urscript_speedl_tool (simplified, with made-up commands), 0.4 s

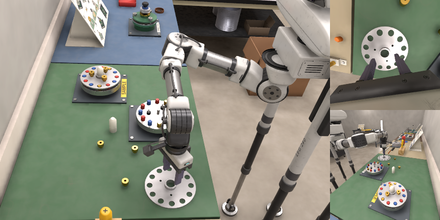R 88 804 633, 1 100 1, -54 0 84, 53. Base. Camera 1729, 5 65 76, 100 -8 0

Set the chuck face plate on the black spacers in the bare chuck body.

speedl(in_tool([0.002, -0.001, 0.017, 0.00, 0.00, 0.00]), a=5)
rq_move(133)
set_base([0.000, 0.000, 0.000])
